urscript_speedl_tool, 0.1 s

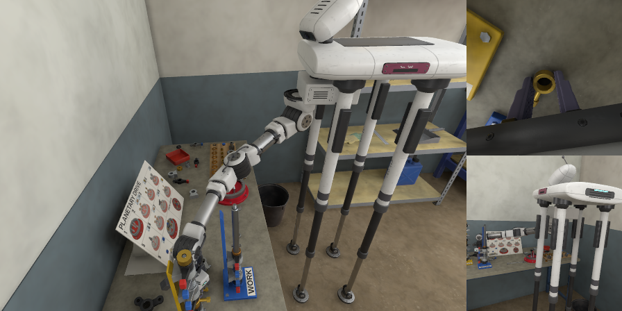R -153 830 452, 0 100 0, -78 0 63, 29. Base. Camera 845, -2 54 84, 100 3 0

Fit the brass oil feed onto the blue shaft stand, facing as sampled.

speedl(in_tool([0.000, 0.000, -0.037, 0.00, 0.00, 0.00]), a=5)
rq_move(211)
set_base([0.000, 0.000, 0.00])
